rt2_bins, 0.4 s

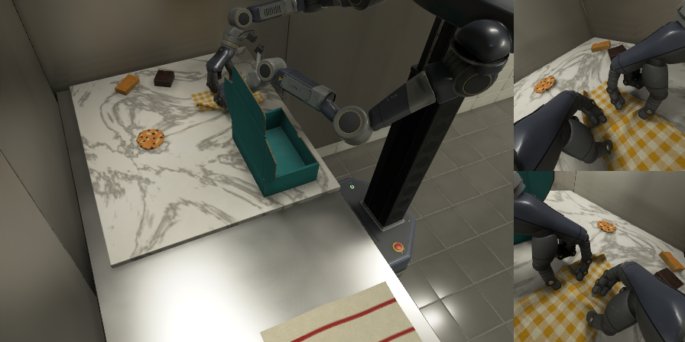R 501 -339 17, -2 31 -95, 98 20 5, 31, tips 15 22 124, 24 66 125, 6 70 125, -10 40 66, -21 39 59. L 508 -269 17, -7 -31 -95, -93 36 -5, 30, tips 16 -23 125, 23 -65 126, 7 -70 125, -10 -40 66, -22 -39 59. Base. Camera 914 749 986, -29 -57 -77, -90 43 2

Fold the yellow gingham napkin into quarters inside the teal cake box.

0 129 129 127 128 128 128 209 128 132 128 128 123 128 128 125 128 128 128 128 128 128 128 128 129 129 128 128 128 219 128 123 128 128 134 128 127 131 128 128 128 128 128 128 128 128 128 128
